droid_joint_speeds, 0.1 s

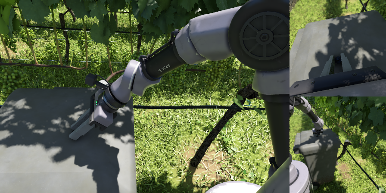R joints -45 24 113 62 38 61, 308 472 909, -5 68 -73, 100 8 1, 23. Torso joints 10. Camera -112 331 1404, 76 -10 -64, -7 -99 8

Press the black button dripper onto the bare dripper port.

[-0.01, -0.01, -0.02, -0.09, 0.01, 0.10, 0.60, 0.000]
